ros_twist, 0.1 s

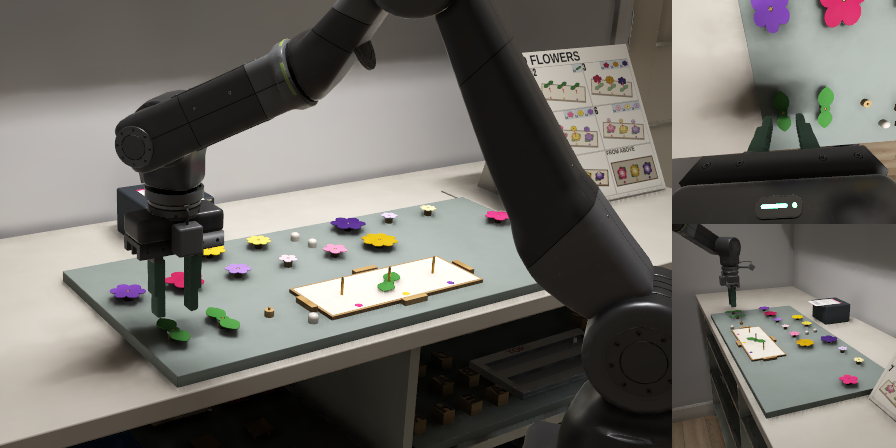R 610 -79 66, 0 0 -100, -64 -77 0, 33. Base. Camera 119 992 597, 25 -91 -34, -96 -28 5

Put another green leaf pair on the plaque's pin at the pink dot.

twist: {linear: {x: 0.006, y: 0.005, z: -0.011}, angular: {x: 0.00, y: 0.00, z: 0.00}}
gripper: {position: 0.033}
cmd_vel: {linear: {x: 0.000, y: 0.000}, angular: {z: 0.00}}
